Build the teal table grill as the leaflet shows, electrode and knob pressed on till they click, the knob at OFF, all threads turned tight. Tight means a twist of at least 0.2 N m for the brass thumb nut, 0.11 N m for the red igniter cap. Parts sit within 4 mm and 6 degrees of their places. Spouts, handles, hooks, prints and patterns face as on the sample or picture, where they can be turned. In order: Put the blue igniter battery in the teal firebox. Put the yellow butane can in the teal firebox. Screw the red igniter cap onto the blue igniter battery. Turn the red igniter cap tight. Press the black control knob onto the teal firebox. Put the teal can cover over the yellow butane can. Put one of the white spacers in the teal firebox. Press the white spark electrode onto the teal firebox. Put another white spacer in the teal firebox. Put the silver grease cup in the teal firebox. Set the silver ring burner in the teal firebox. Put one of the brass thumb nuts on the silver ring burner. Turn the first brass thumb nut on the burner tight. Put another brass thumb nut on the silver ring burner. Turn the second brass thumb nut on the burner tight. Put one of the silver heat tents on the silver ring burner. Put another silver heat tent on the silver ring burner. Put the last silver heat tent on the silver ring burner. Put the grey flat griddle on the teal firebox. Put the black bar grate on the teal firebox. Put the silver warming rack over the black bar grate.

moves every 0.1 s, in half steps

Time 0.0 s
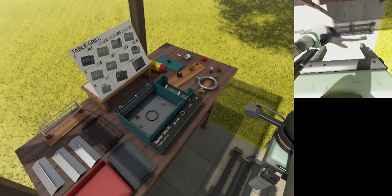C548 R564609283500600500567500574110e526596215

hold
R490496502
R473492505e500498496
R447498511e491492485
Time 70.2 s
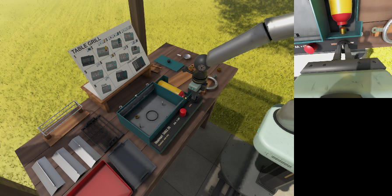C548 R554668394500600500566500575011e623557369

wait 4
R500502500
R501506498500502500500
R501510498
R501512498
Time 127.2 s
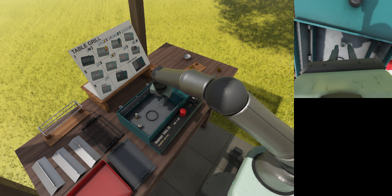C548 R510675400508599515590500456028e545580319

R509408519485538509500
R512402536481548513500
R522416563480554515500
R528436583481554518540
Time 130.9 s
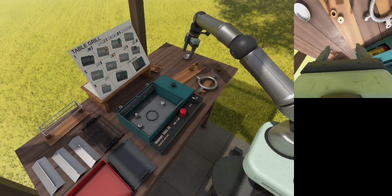C548 R557656482476597495519500402085e595596398

R522536587500560524500
R524544597503566528500
R525550604505570527500
R527552605508570526500
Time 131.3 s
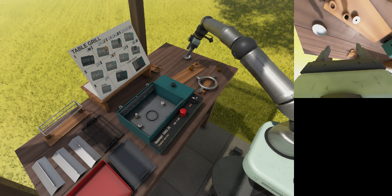C548 R563666503460591512471500404085e602604407

R527556600511564525500
R526560593511554518500
R520558573510538511500
R511552549507522508500
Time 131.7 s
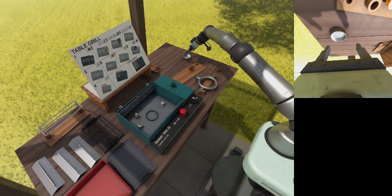C548 R569678522457583535436500423085e605614413

R504540526
R500528509
R499514502
hold
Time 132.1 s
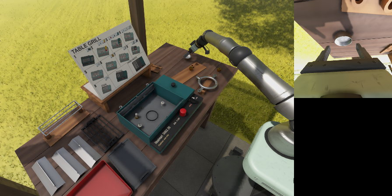C548 R569684525457582538433500426085e607620415

hold
hold
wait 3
R498498499
hold
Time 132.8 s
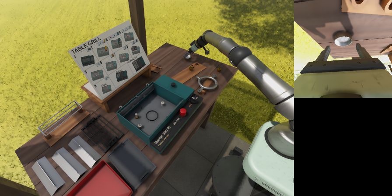C548 R569684525457582538433500426085e607620415

hold
hold
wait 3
R499516497
R499532497
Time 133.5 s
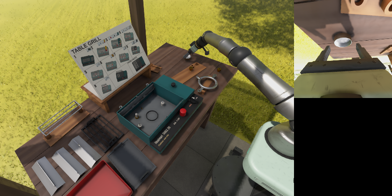C548 R569687525457582538433500425085e606620415

R498532499
R500524500500502500500
R500514500
R500506500
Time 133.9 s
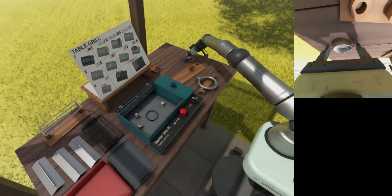C548 R569691525458582539433500426085e606622415

hold
R500500500500500500471
hold
hold
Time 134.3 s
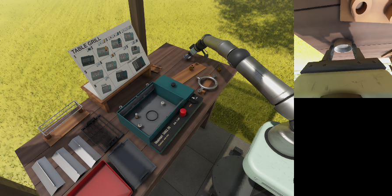C548 R569691525458582539433500426058e606622415

hold
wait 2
R500480500e494496499
R497458497500496500500
R487436476500486500500
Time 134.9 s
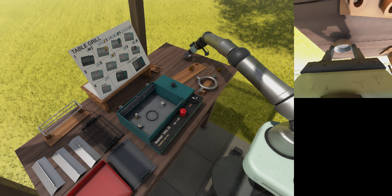C548 R568685524457582537435500424058e605621414

R477424454500474500500
R460426425500464500500
R448440402498460499500
R439456387498456499500
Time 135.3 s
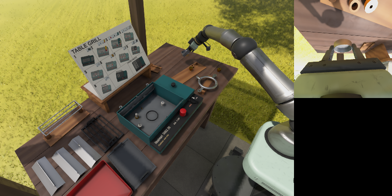C548 R558670507448582525457500410058e602603407

R437466382500456500500e471432443
R438474380500456500500
R437478377498454499500
R441478379498454499500
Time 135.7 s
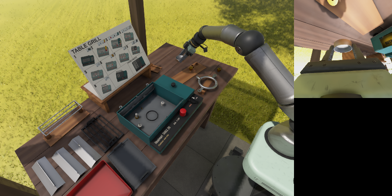C548 R544665481443582506490500401058e596589394

R439478378498454499500
R439478378498454499500
R440478381498454499500e479472453
R441478379500456500500e478474451
